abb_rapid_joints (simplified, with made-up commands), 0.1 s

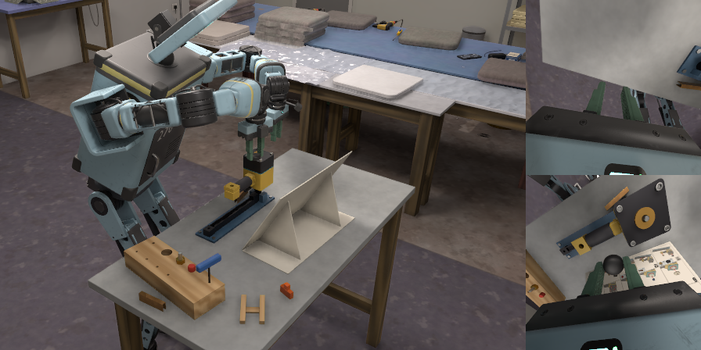R joints 131 13 -103 104 -72 78 113, 408 -1 233, 0 0 -100, 46 89 0, 34. L joints 95 76 -79 130 83 -88 45, 361 339 145, 1 0 -100, -16 -99 0, 29. Torso joints 452. Base. Camera 998 -1499 1042, -31 82 -48, 93 36 2
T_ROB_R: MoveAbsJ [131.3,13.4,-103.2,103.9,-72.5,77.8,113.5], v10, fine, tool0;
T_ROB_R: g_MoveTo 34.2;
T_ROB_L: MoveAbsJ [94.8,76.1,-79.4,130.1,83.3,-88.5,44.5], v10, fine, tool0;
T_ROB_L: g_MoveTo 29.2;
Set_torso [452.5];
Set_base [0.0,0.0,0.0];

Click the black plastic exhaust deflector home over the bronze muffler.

T_ROB_R: MoveAbsJ [131.3,5.5,-101.1,98.5,-71.1,78.5,116.2], v400, fine, tool0;
T_ROB_R: g_MoveTo 25.8;
T_ROB_L: MoveAbsJ [94.8,76.1,-79.3,130.2,83.4,-88.5,44.5], v10, fine, tool0;
Set_base [0.0,0.1,0.0];
